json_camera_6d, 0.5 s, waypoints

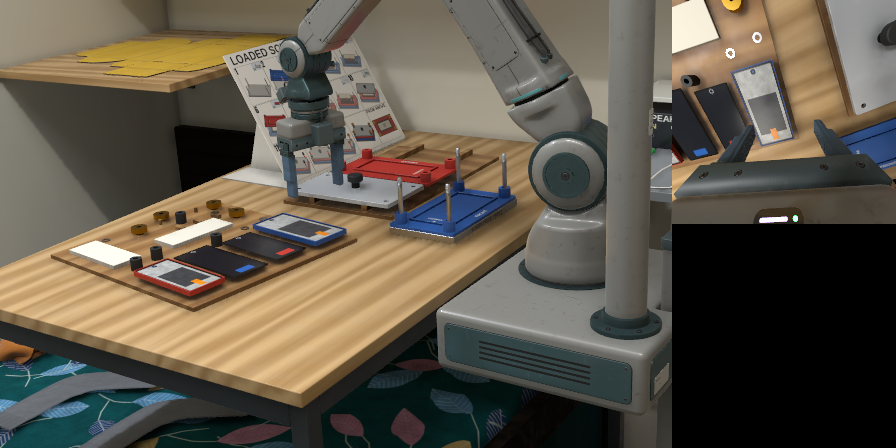R -35 -70 1811, 7 94 34, 81 -25 52, 84. Base. Camera 1461, -7 -94 -33
{"arm": {"position": [-0.035, -0.070, 1.811], "rotation": [-0.577, -0.236, 0.782, 0.813, -0.250, 0.525], "gripper": 0.084}, "base": [0.000, 0.000, 0.000]}

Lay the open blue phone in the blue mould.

{"arm": {"position": [-0.070, -0.050, 1.811], "rotation": [-0.715, -0.180, 0.675, 0.695, -0.285, 0.660], "gripper": 0.084}, "base": [0.000, 0.000, 0.000]}
